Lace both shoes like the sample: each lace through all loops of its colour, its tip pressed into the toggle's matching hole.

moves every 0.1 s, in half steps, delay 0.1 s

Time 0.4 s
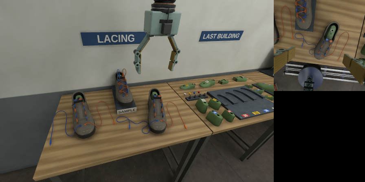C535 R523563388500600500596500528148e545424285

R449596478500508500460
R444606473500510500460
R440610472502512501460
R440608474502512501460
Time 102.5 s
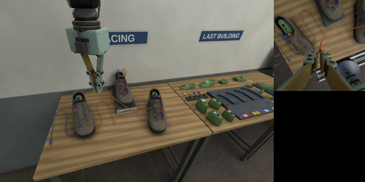C535 R458579365501600499598499479005e511432282

R518652491502446501500
R516650490504448502500
R516634485504456502500
R519612478502464501500
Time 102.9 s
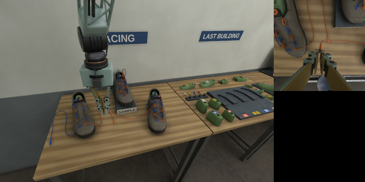C535 R462612364501600499598500518005e505444294

R521582466502476501500
R521560457502486501500
R523542447
R525536443500498500500
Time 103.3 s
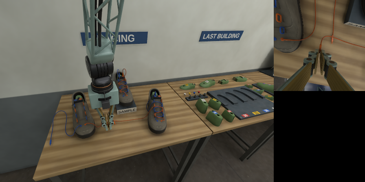C535 R466632357500600500593500537005e501450299

R522528449498498499500
R515520459498498499510
R508510477496500498508
hold
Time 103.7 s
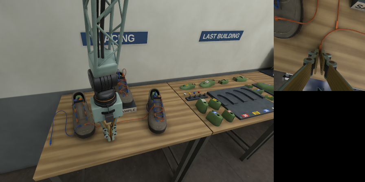C535 R471638347499600501592500539005e501450298

hold
R499500502498500499520
R497490505
R493480514
